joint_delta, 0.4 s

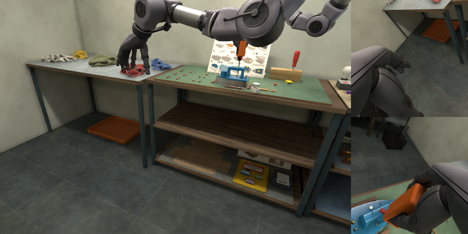R joints 25 16 91 45 -91 -46, 559 -286 1031, 0 0 -100, 59 80 0, 36, tips 16 22 124, 23 73 125, 5 73 125, -13 68 122, -32 67 109. L joints 21 21 80 23 -65 -4, 592 425 985, 0 0 -100, -100 0 0, 96, tips 15 12 123, 26 -105 124, 5 -106 125, -16 -106 122, -40 -102 103. Torso joints 611. Base. Camera -43 846 1141, 65 -63 -43, -70 -72 1

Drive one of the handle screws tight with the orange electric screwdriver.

R499497494497505495485t505541483i498475492m500485495r500496499l500500500 B500500500
